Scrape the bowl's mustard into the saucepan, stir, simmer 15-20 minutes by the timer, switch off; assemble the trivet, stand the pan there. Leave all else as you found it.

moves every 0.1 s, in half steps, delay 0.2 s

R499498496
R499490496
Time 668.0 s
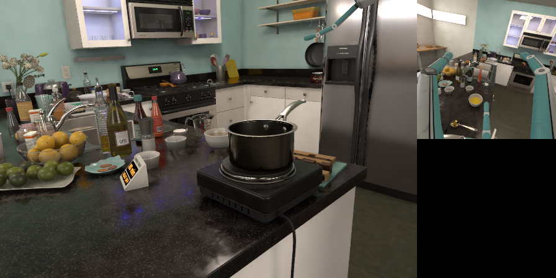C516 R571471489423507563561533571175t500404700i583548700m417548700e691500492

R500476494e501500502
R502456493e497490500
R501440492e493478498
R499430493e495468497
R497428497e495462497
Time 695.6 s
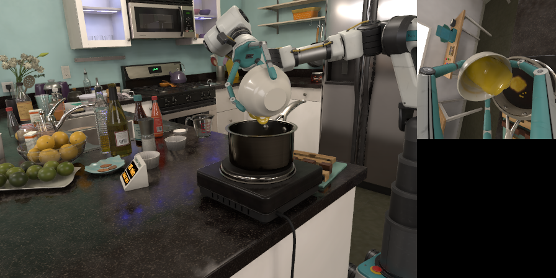C516 R530526423517560422487580559107t500441698i550531699m448534699e559515554

R497504526455500490500
R498502520459500492500
R501500514470500495500
hold
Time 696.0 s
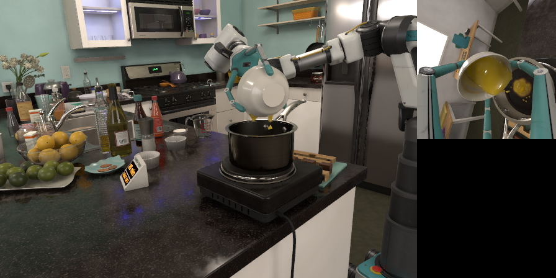C516 R530526426520540410492592539107t500441698i550531699m448534699e564529562

hold
R504496498
hold
hold
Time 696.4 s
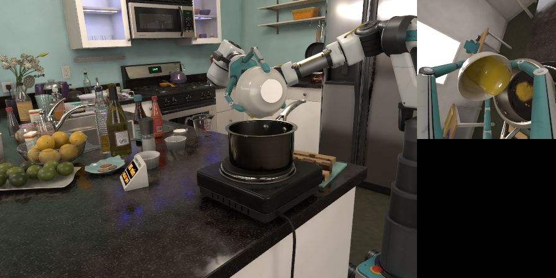C516 R529526428520530407493595530107t500441698i550531699m448534699e565533563

hold
hold
hold
hold
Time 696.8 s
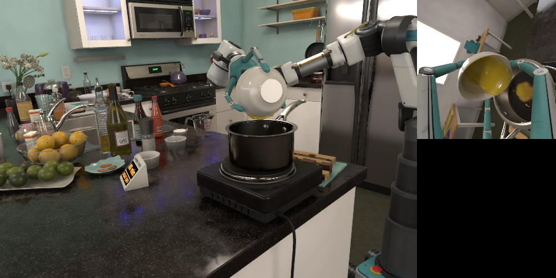C516 R529526428520530407493595530107t500441698i550531699m448534699e565533563

hold
hold
hold
hold
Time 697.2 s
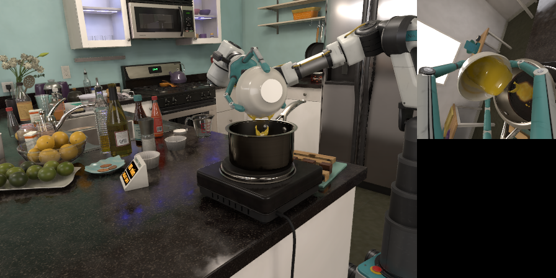C516 R529526427520530407493595530107t500441698i550531699m448534699e565533563

hold
hold
hold
hold
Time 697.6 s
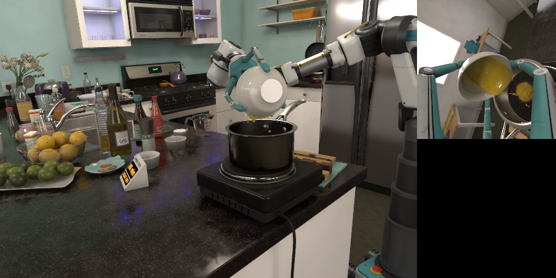C516 R529526427520530407493595530107t500441698i550531699m448534699e565533563

hold
hold
hold
hold
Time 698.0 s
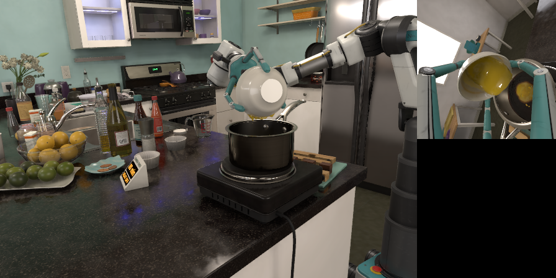C516 R529526427520530407493595530107t500441698i550531699m448534699e565533563

hold
hold
hold
hold
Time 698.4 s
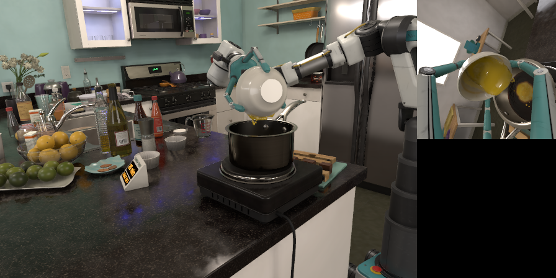C516 R529526427520530407493595530107t500441698i550531699m448534699e565533563

hold
hold
hold
hold
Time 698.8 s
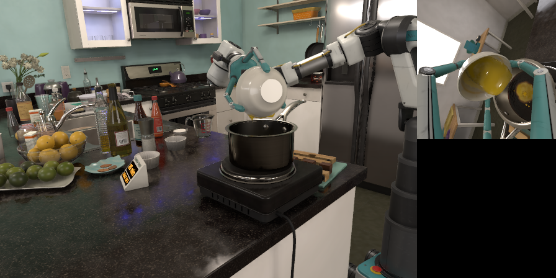C516 R529526427520530407493595530107t500441698i550531699m448534699e565533563

hold
hold
hold
hold
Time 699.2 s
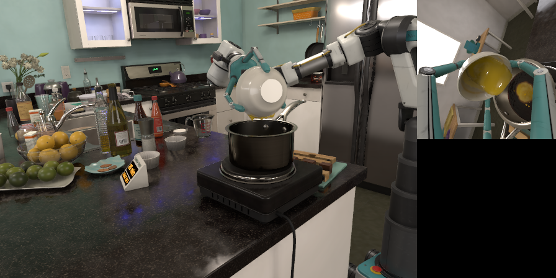C516 R529526427520530407493595530107t500441698i550531699m448534699e565533563

hold
R507494493512500503500
R507492487524500504500
R508488481537500508500
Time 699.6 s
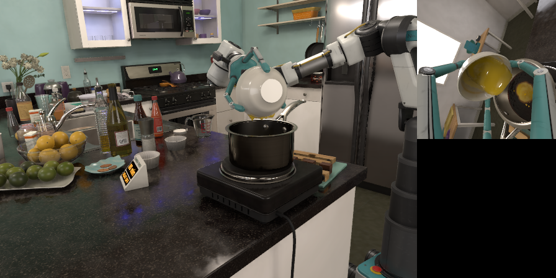C516 R529526427520530407493595530107t500441698i550531699m448534699e565532563

R508490477543500510500
R508488477545500511500
R506490480539502510500
R505492492516502504500
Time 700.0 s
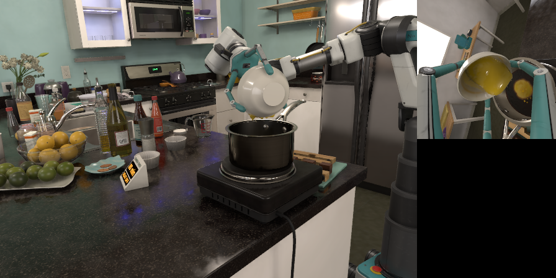C516 R530526425519549415489587547107t500441698i550531699m448534699e560520557

R501498508488500499500
R498502522467500493500
R497504528455500490500
R498504524455500490500
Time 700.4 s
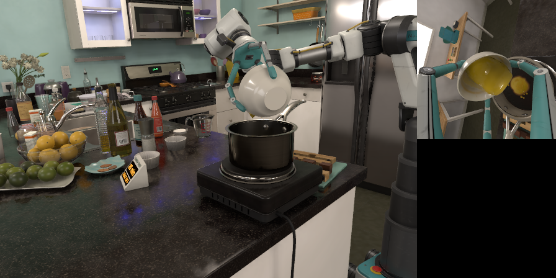C516 R531526424518555418488584554107t500441698i550531699m448534699e560519557

R500502518461500492500
R501498506484500496500
R505494492512500503500
R508488481533500507500
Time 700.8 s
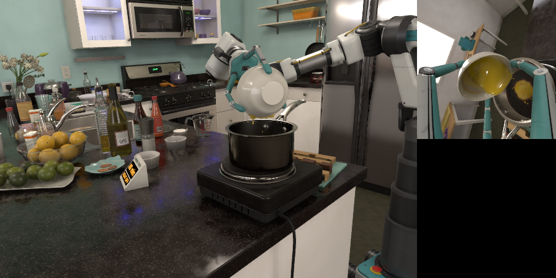C516 R530526427520534408493594533107t500441698i550531699m448534699e565531562

R511488475543500510500
R508490477545500511500
R506490480537502510500
R503494494514502503500
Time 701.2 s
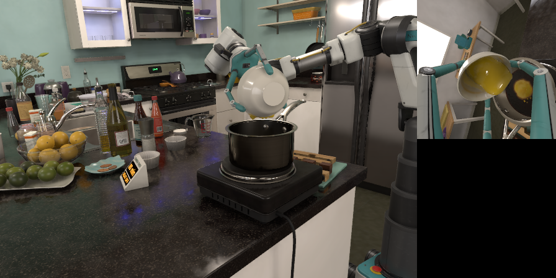C516 R530526425519548415490587547107t500441698i550531699m448534699e560520557

R501498508486500497500
R500502522467500493500
R497502526457500492500
R498502524457500492500
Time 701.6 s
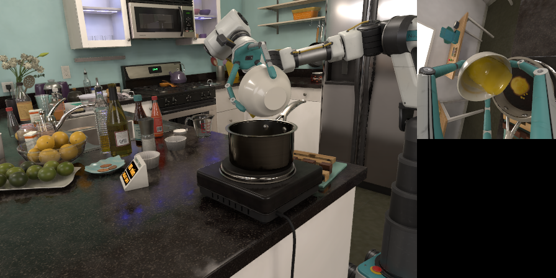C516 R531526424518554418489584553107t500441698i550531699m448534699e560520557

R500502518463500492500
R502498504486500497500
R505494490514500503500
R508488479533500507500
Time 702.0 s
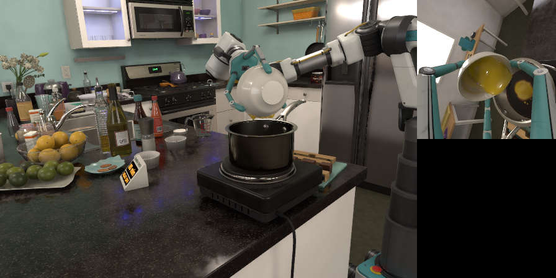C516 R530526427520534408493594533107t500441698i550531699m448534699e565531563

R510488477543500510500
R508490479543502510500
R506490482537502510500
R505494494514502503500
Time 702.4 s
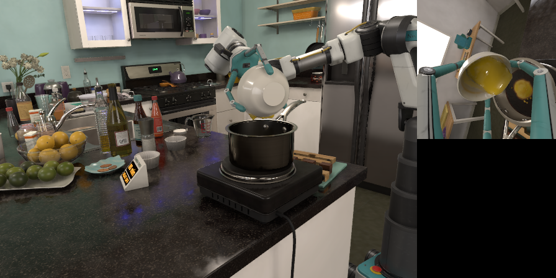C516 R530526425519549415489587548107t500441698i550531699m448534699e560519557

R501498508486500497500
R498504522465500492500e522566546
R495504528455500490500e531584553
R498502524457500492500
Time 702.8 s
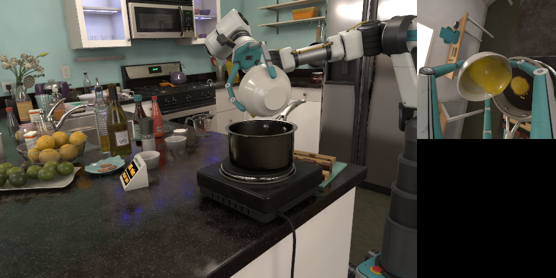C516 R531526424518554418488584553107t500441698i550531699m448534699e560519557

R500500516465500492500
R504496502488500499500
R505494490514500503500
R508488479535500508500
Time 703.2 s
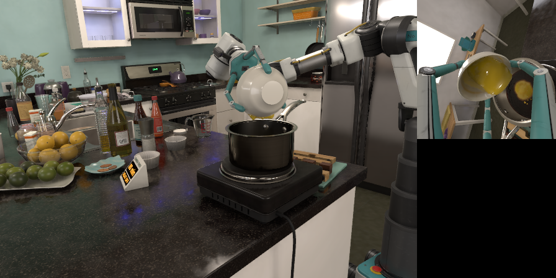C516 R530526427520534408493594533107t500441698i550531699m448534699e564530563

R509488475545500511500
R508488479543502510500
R506492484535502508500
R504496498510500503500
